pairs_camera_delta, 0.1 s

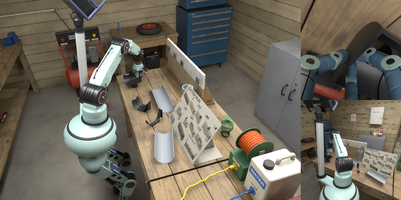R -105 -206 1992, -2 68 73, -91 29 -30, 9, tips 0 -13 146, 12 7 146, -10 6 147. Base. Camera 1068, -6 -81 -58

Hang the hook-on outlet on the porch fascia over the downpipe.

position x=+0 y=+0 z=+0 grip=-3 thumb thumb_x=+0 thumb_y=-2 thumb_z=+0 index index_x=-5 index_y=-3 index_z=+0 middle middle_x=+0 middle_y=-1 middle_z=-1
